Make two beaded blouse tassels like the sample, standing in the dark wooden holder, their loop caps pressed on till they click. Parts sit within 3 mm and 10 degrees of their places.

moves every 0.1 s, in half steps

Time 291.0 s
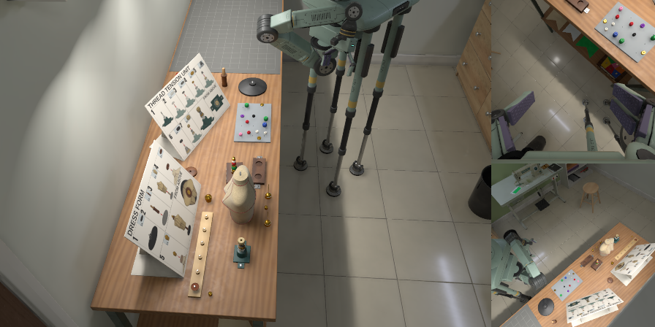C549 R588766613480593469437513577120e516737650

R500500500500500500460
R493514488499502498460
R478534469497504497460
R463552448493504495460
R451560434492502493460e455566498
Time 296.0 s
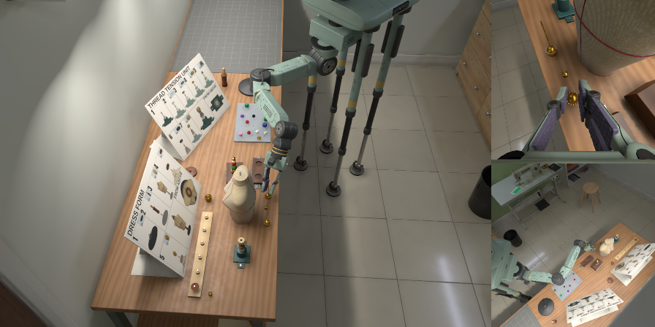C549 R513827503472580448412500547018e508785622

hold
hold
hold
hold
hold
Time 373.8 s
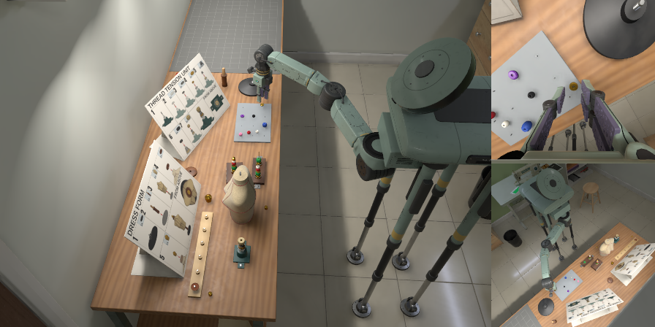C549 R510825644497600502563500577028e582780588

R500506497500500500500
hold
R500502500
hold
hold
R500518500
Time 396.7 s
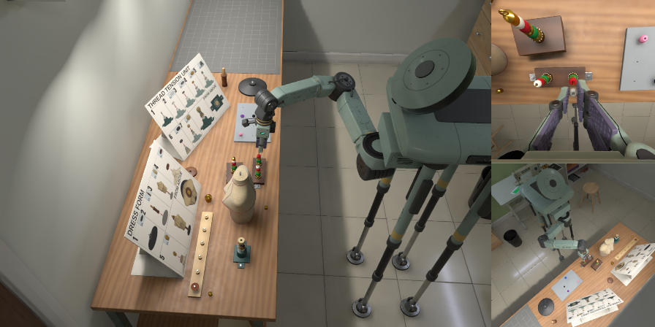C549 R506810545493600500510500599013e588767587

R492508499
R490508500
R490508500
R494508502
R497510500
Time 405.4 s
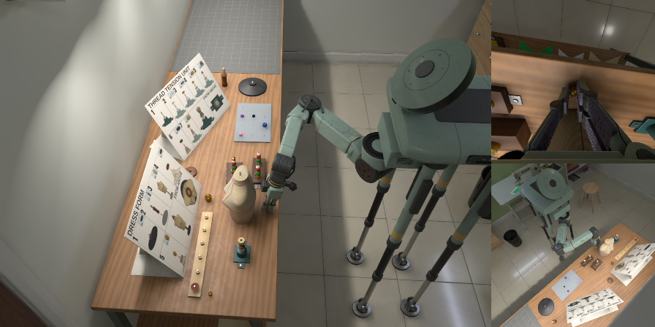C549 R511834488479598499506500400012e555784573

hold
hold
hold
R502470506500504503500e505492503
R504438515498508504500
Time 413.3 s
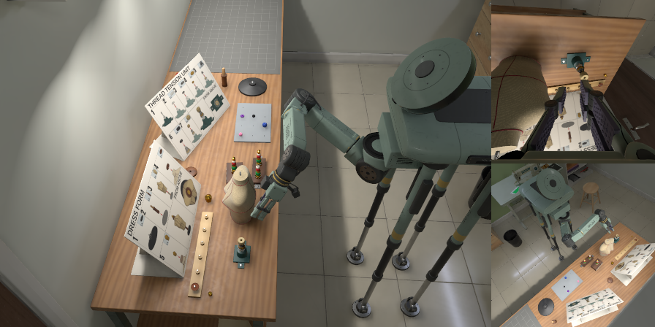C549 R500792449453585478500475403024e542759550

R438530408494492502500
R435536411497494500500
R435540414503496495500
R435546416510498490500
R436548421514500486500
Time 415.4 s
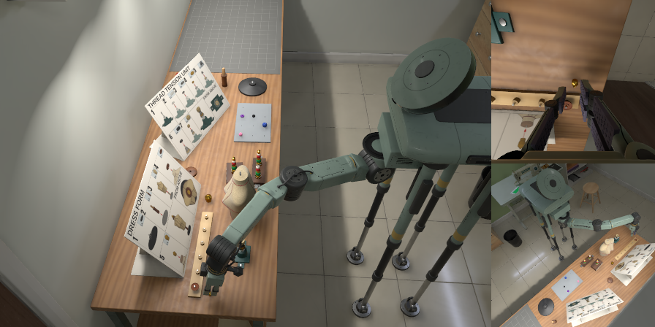C549 R460826400479598500499500400024e530777469

R496536495
R497542497
R497530500
R498516501
R500508500
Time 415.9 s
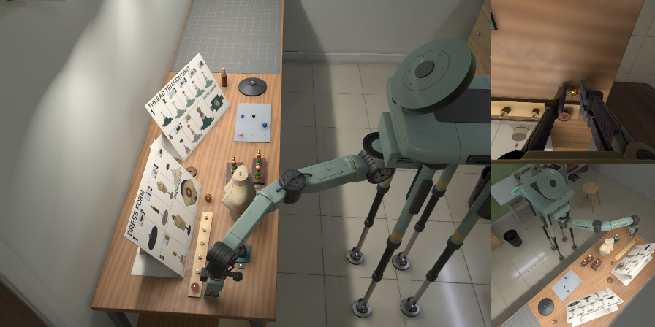C549 R459834399479598500499500400024e529781469

hold
hold
R500500500500500500476
hold
hold
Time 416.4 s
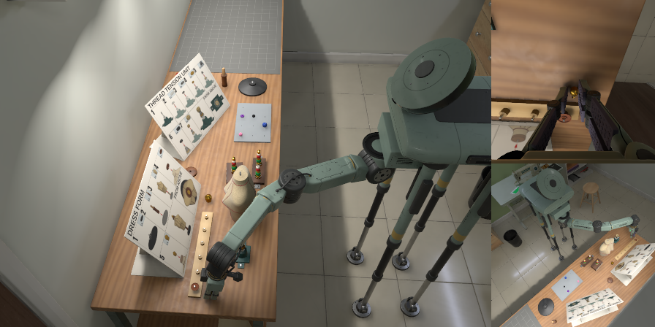C549 R460834399479598500499500400015e529781469

hold
hold
hold
hold
hold
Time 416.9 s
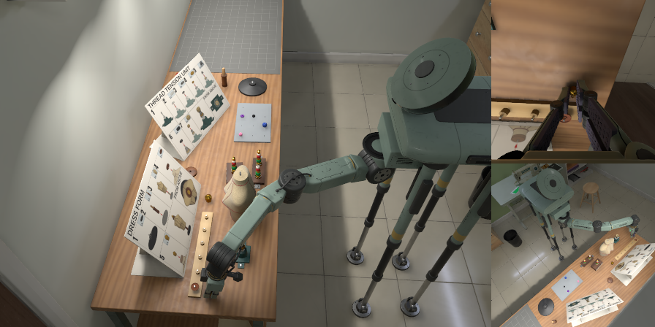C549 R460834399479598500499500400011e529781469

hold
hold
R509474505498500501500
R522448511495498504500
R540440521491498508500
R554456528488496510500
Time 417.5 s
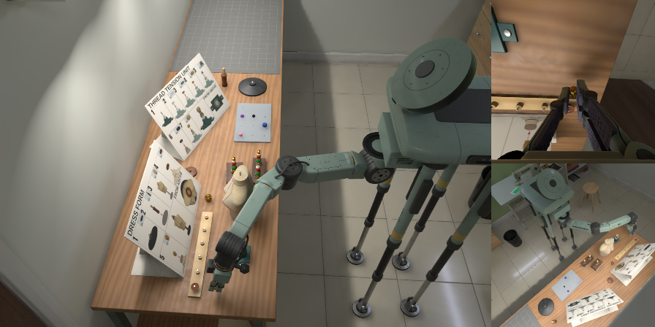C549 R466825402474597496500495400011e526775480

R566464537484496513500e483476625
R576464546480496514500
R584462553479496515500
R587464556479494515500
R588464558480494514500
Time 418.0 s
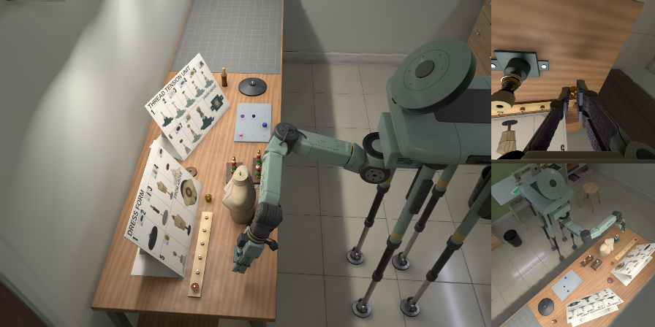C549 R486815415460589477507478403011e526768515

R583464561483496511500
R581466565488498507500
R579466569493500503500
R575464573500502500500
R569466578503506497500e537484565
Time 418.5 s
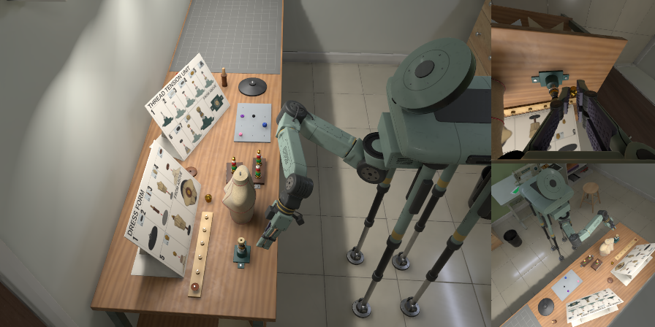C549 R507806433455584470508471405011e535763539

R563466588503508495500
R553468591503510495500
R546470594503514495500
R536474602505518496500
R526476605505520496500
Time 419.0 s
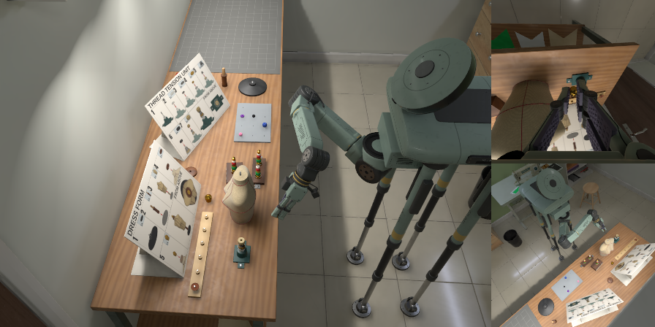C549 R520798458454586477496473404011e548761559

R517480610503524495500
R508484612503530495500
R497490611503532495500
R488494613505534493500
R479498610508534488500
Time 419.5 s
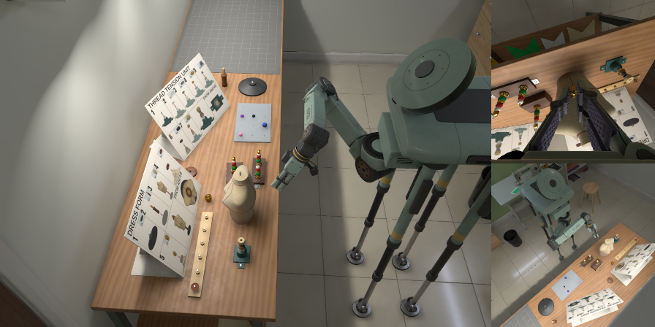C549 R520795487454589492470476408011e566764576

R470502606510534484500
R464508601509532480500
R460514600508530478500
R454518599508530478500
R452524593508528478500
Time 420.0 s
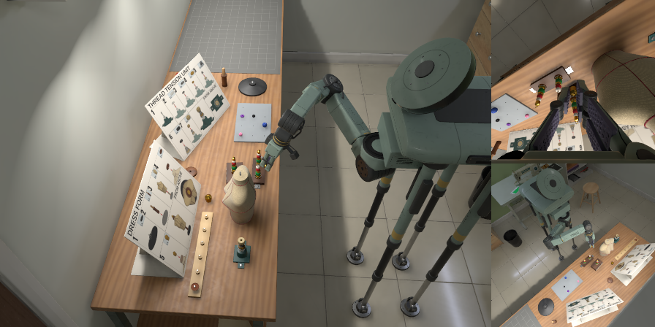C549 R510798513472596509442491419011e574764580

R453528585505522481500
R459532570503518485500e502494499
R471532547502512490500e506486498
R480528529503506495500e503490497
R487522516
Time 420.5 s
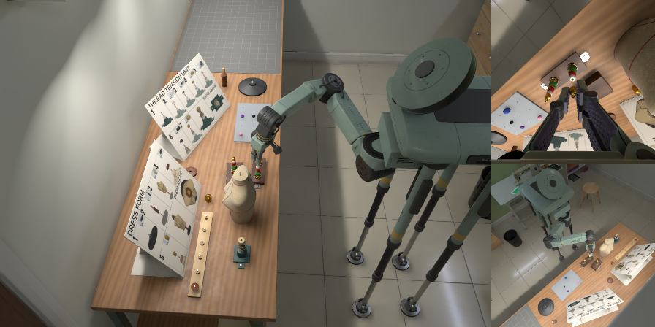C549 R502806527484598514433500426011e575763580

R492514506500502500500
R495510504
hold
R498502501
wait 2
R502502499
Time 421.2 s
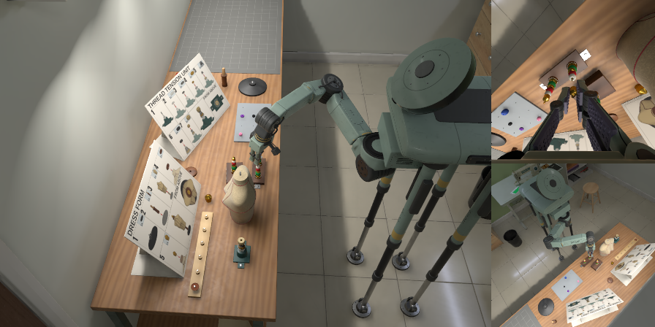C549 R501808527484598514432500426011e575764581

R504504499
R506508498
R507510497
R507510497
R507508497
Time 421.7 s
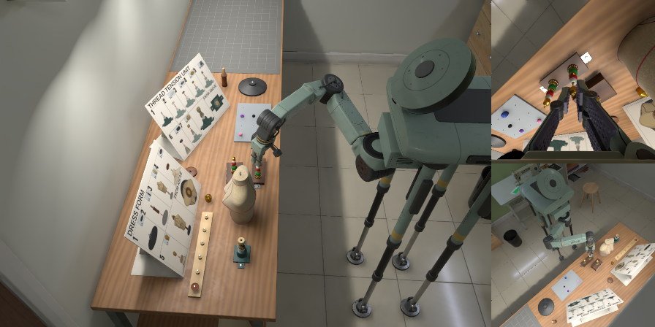C549 R503810527484598514432500426011e575765581

R506508498
R503510497
R500512500
R500510500
hold
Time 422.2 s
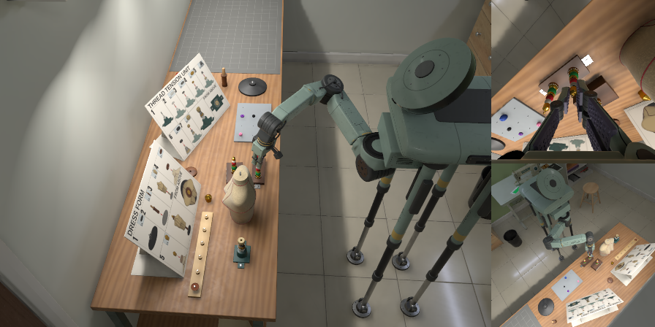C549 R504813526484598514432500426011e576766582

hold
hold
R500504500
R500510500
R500512500
R500514500
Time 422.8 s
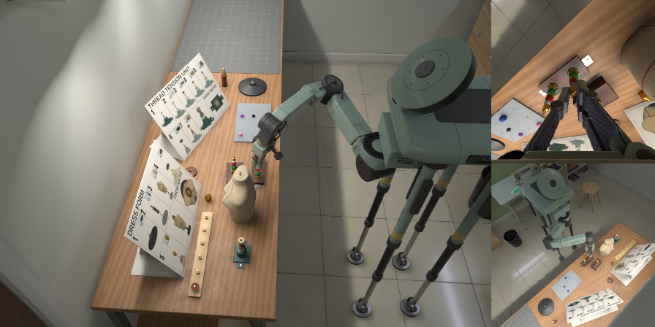C549 R504813526484598514432500426011e576766582

R500518500
R500522500
hold
hold
R498510501
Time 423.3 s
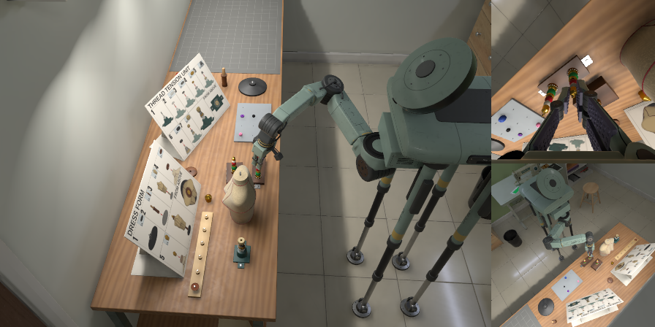C549 R504814526483598514432499426011e576767582

R500502500499498496513
hold
R500500500500500500500
hold
hold
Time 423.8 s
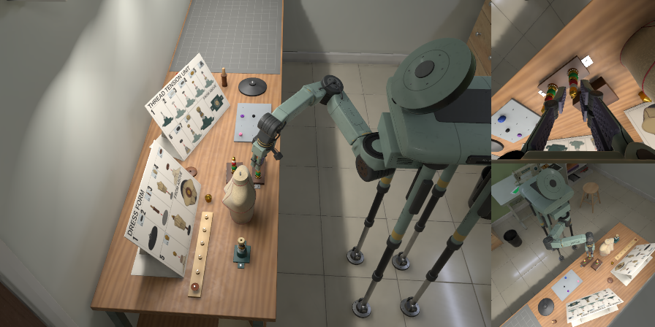C549 R504814526484598514433500426024e576767582

hold
R501472502500502500540
R501442502498504501540
R502424499493512508540
R502426499490522513540
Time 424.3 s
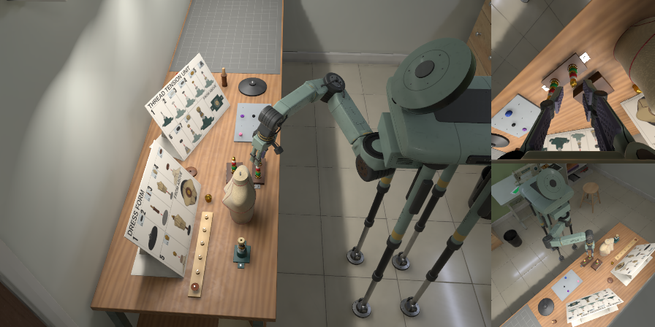C549 R504804526483598513430497429038e577763581

R503434500487528516540
R503440503487528516534
R501446502489524514500
R501450502489522512500
R500460500492516509500
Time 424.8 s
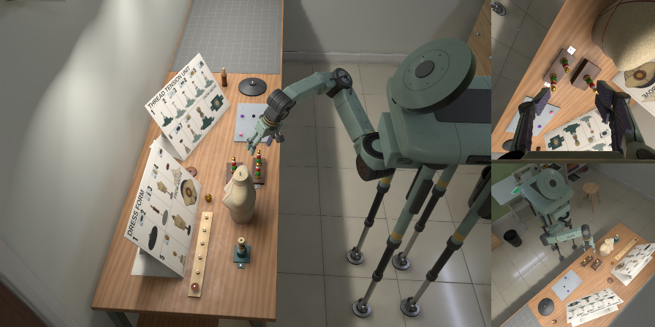C549 R504788527472596507417480448080e583758581

R498470501495510507500
R498482501
R500494500
hold
hold
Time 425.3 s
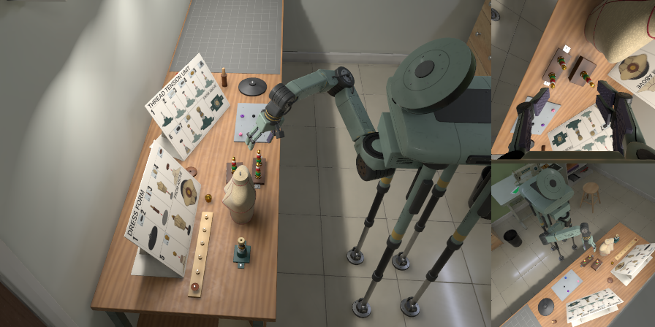C549 R504784527470595507415476452080e584756581

hold
hold
hold
hold
hold
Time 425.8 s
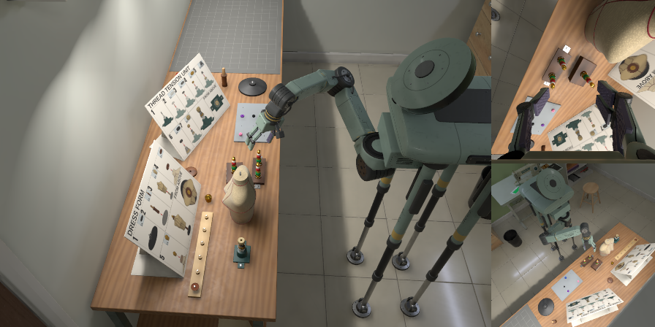C549 R504784527470595507415476452080e584756581

done
